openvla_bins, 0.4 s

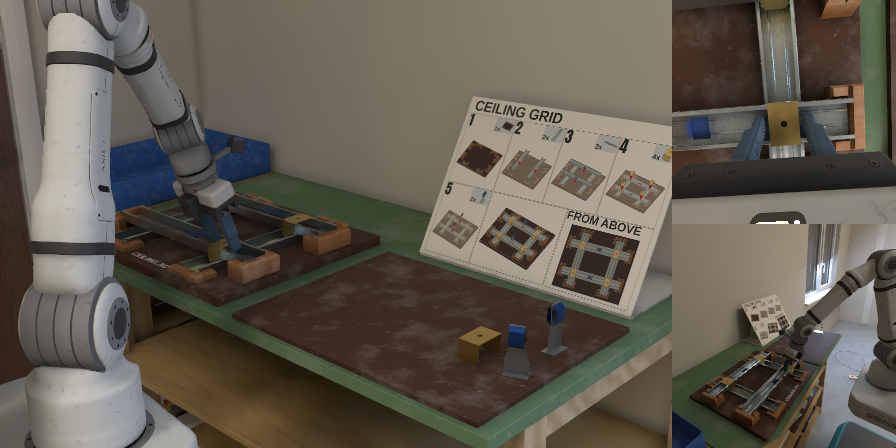R -194 28 1646, 27 81 52, 70 21 -68, 45. Camera 1471, -3 -94 -33

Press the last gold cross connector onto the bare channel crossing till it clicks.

129 124 125 128 128 128 120
